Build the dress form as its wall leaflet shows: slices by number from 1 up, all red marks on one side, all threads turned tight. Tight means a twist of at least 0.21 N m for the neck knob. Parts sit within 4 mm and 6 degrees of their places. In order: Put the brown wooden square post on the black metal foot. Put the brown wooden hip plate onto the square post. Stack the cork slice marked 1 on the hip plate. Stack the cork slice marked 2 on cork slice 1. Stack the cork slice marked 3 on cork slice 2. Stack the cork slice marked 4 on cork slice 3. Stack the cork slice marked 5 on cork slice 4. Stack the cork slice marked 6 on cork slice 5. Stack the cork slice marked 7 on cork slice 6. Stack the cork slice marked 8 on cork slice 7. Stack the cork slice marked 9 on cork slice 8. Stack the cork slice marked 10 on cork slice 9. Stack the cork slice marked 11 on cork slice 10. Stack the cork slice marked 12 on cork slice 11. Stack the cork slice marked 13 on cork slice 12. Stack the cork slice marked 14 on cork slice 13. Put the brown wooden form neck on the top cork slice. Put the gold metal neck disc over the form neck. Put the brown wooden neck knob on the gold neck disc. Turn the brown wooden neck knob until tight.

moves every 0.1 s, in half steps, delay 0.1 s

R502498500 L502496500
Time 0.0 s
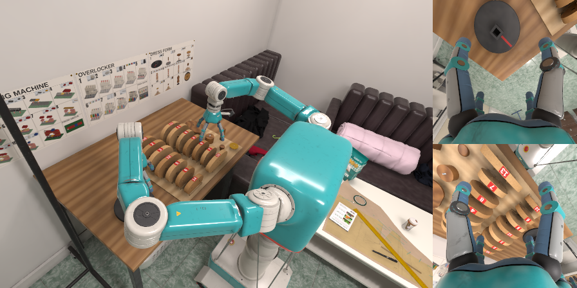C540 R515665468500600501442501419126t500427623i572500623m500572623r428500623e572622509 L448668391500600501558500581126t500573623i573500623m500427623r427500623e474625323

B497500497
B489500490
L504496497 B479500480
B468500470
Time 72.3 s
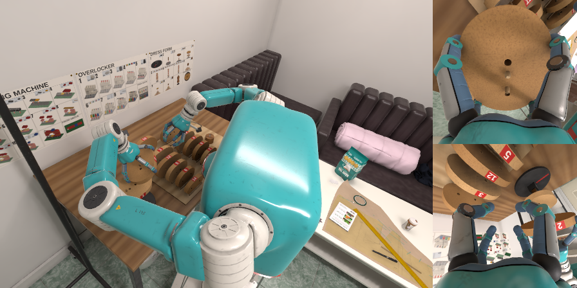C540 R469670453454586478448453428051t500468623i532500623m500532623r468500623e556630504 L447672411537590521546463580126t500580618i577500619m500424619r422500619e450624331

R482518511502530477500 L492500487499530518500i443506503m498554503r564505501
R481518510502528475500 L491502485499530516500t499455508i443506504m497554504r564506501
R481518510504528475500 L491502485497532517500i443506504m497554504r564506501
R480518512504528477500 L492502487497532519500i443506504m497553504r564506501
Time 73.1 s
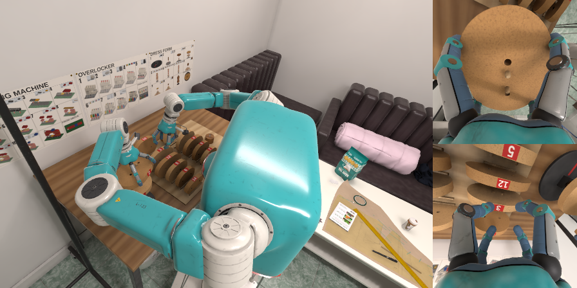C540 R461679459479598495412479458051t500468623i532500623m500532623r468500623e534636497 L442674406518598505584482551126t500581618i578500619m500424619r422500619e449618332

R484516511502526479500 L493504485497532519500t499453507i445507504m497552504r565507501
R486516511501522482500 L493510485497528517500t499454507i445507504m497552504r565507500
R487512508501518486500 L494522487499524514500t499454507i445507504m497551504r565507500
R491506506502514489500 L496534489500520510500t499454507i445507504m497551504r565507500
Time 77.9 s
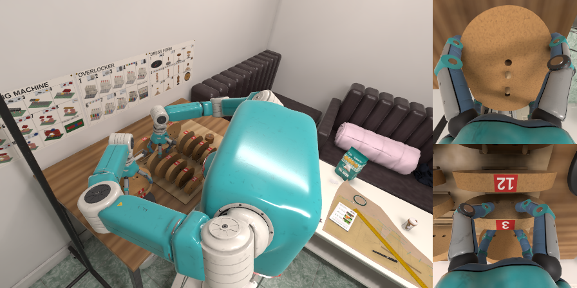C540 R456699463499600500402499482051t500468623i532500623m500532623r468500623e524642488 L437688401502600500599498516126t500581618i577500619m500425619r422500618e449623330

L502496498t500457508i438501501m500559501r563501502
L504486499i438501501r563501502
L506486501i438501501r563501502
L510490500i439501501r563501502
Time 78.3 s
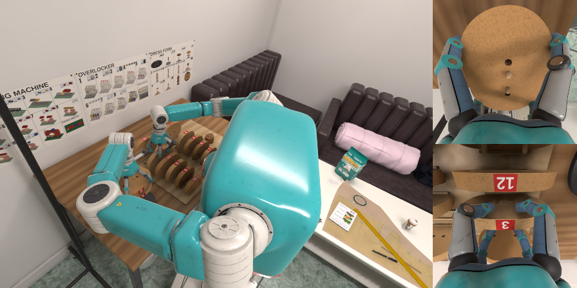C540 R456699463499600500402499482051t500468623i532500623m500532623r468500623e524642488 L438687401502600500599498516126t500581617i577500619m500425620r422500618e449623330

L508496499i439502501r563501502
L502500500t500456508i439502501r563502502
L500504500i439502501r563502502
L502506500i439502501r563502502
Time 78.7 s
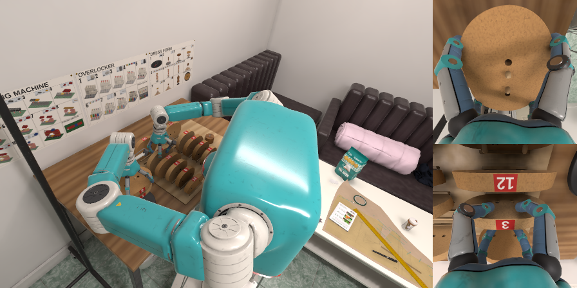C540 R456699463499600500402499482051t500468623i532500623m500532623r468500623e524642488 L439687401502600500599498516126t500580617i577500619m500425620r422500618e449623330

L504506499i439502501r563502502
L502504500i439502501r563502502
L502502500i439502501r563502502
L502502500i439502502r563502503
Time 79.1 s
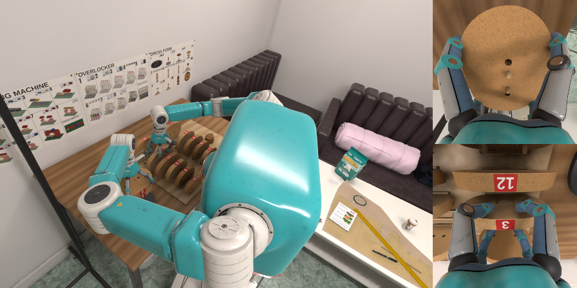C540 R456699463499600500402499482051t500468623i532500623m500532623r468500623e524642488 L439689401502600500599498516126t500581618i577500619m500425619r422500618e449623330

Li439502502r563502503
Li439502501r563502502
Li439502501r563502502
Li439502501r563502502
Li439502501r563502502
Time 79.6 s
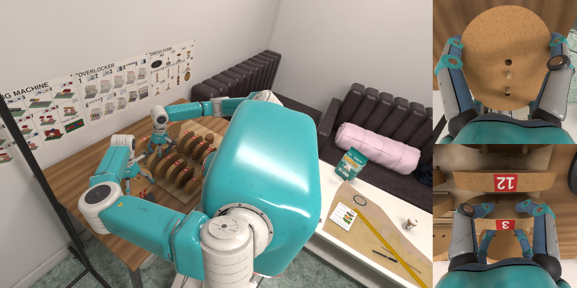C540 R456699463499600500402499482051t500468623i532500623m500532623r468500623e524642488 L439690401502600500599498516126t500581618i577500619m500425619r422500618e450624330

L502502500i439503502r563503503
L502508500i439503502r563503503
Li439503501r563503502
L504500497i439503501r563503502
Li439503501r563503502
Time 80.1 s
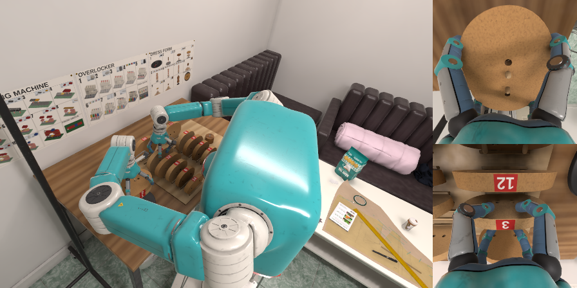C540 R456699463499600500402499482051t500468623i532500623m500532623r468500623e524642488 L439691401502600500599498516126t500580618i577500619m500425619r422500618e450624330

Li439503502r563503503
Rt500503500i496500500m500496500r503500500 L502500498500500500500t500467509i453502506m500545506r548502507
Rt500504500m500495500r504500500 L502498498t500489504i485501505m500515505r516501506
Rt500504500i496500500m500495500 Lt500501499i501500500m500499500r499500500
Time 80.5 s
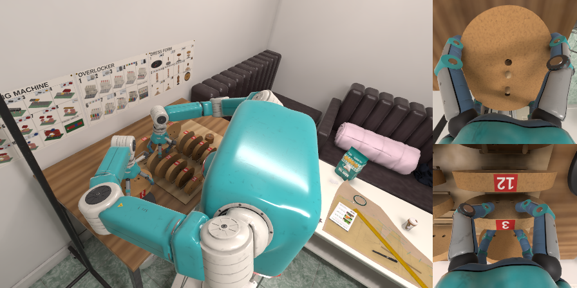C540 R456699463499600500402499482051t500468623i532500623m500532623r468500623e524642488 L439691401502600500599498516126t500581618i577500619m500425619r422500618e450624330

Rt500504500i496500500m500495500r504500500 L502496500t500502499i502500500m500498500r499500499
Rt500504500i496500500m500495500 Lt500503499i502500501m500498501r498500499
Rt500504500i496500500m500495500r504500500 Lt500503497i502500500m500498500r498500498
Rt500504500i496500500m500495500 Lt500509492i512500491m500487490r486500491
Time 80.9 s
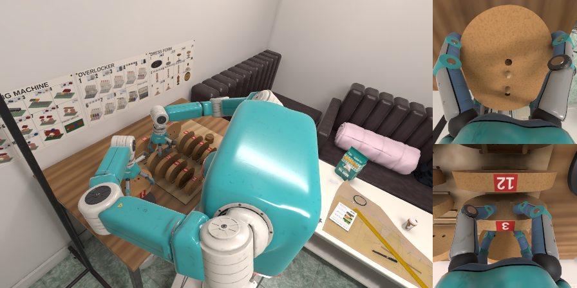C540 R456699463499600500402499482038t500474623i526500623m500525623r473500623e524642488 L439691401502600500599498516126t500584616i582500618m500420618r418500616e450624330

Rt500504501i496500501m500495500r504500501 Lt500507495i512500491m500487490r483500489
Rt500499500i501500500m500500499 Lt500502500i507500495m500492494r490500494
Ri501500500m500500499r504500500 Li500500499m500499499r501500500
Rt500507497i490500496m500490496r508500497 Li497500502m500501501r506500504
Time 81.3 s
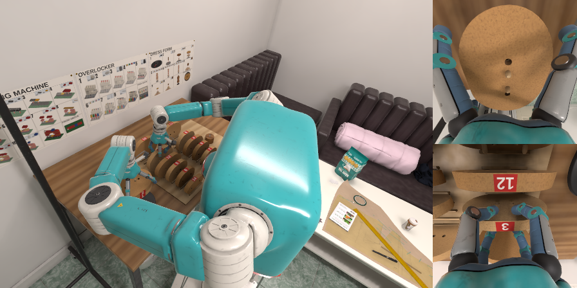C540 R456699463499600500402499482033t500476624i524500624m500523624r476500624e524642488 L439691401502600500599498516126t500591610i592500611m500410612r402500607e450624330

Rt500522489i470500484m500471484r526500485 Lr507500504
Rt500533480i458500468m500458468r539500470 L502488500t500497502i497500502m500503502r505500503
Rt500534476i456500461m500456461r542500463 L502468500t500498501i499500500m500501500r501500500
R502488500 L502446500t500494504i494500504m500506504r504500503
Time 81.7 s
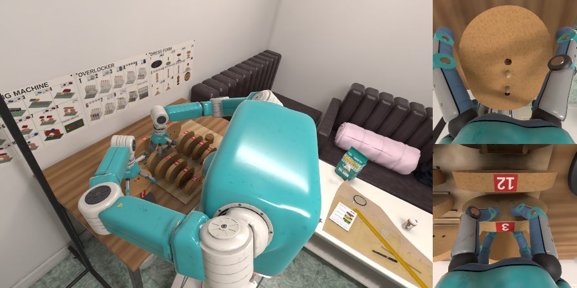C540 R456699463499600500402499482028t500479622i522500622m500520622r479500622e524642488 L439690401502600500599498516126t500589613i589500612m500411612r409500612e450624330

R502468498t500532477 L502422500502496498500t500499500i499500501m500501501r502500502e486470492
R502444498 L502416502501488494500e489470496
R502420498 L505438505500476490500t500502499
R503414495501494504500 L506462509499470486500
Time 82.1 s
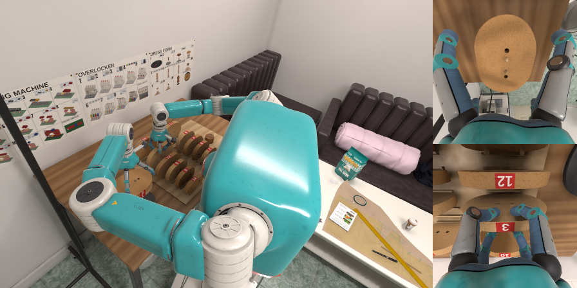C540 R456695463499600500402499482026t500480622i521500622m500520622r479500622e523640489 L439677401504600501598496518126t500586615i586500614m500414614r412500614e447618328

R502422489500484512500 L506476509501468484500
R505436483497476519500 L506482509501466484500
R504448479496472523500 L508484509501466484500
R504460479498472523500 L508484509501468486500
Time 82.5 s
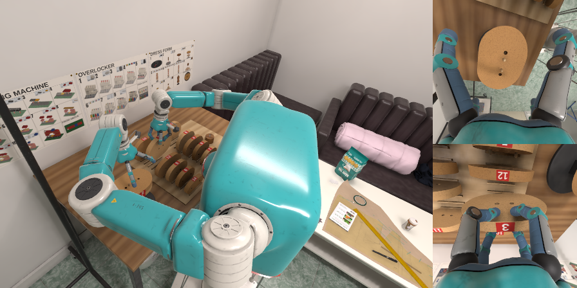C540 R456678461493600500404493474026t500480622i521500622m500520622r479500622e525634493 L440670403514599503591486540126t500587614i587500614m500413614r413500614e447616330

R504464479498472523500 L506484509499468486500
R504462479498472523500 L505484507499466484500
R505462481498472523500 L507484507501466486500
R505464481496472523500 L507484507501468486500
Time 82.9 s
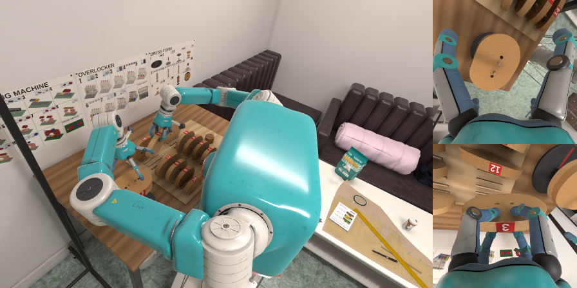C540 R456668456474596494416474452026t500480622i521500622m500520622r479500622e529632497 L442666406526596509573474564126t500587614i587500614m500413614r413500614e448617330

R504466479496472523500 L507484507501468484500
R506470477498472523500 L508484509501466484500
R505474475498472523500 L505484507501466486500
R505480471496472525500 L505484507501468486500
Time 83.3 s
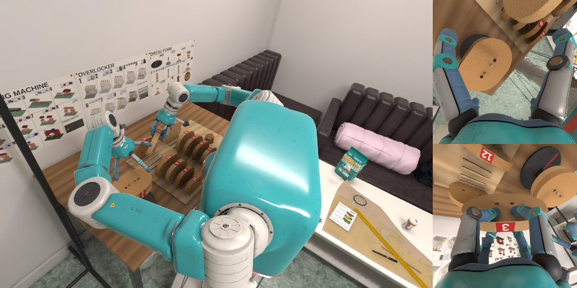C540 R456662451460590485434460436026t500480622i521500622m500520622r479500622e535631499 L443663408534592518550466580126t500587614i587500614m500413614r413500614e447618328

R505486471496472525500 L507484507501468486500
R504490469498472523500 L508484509501466486500
R504494465498472523500 L508484509501466484500
R504498465498472523500 L507484507501468484500
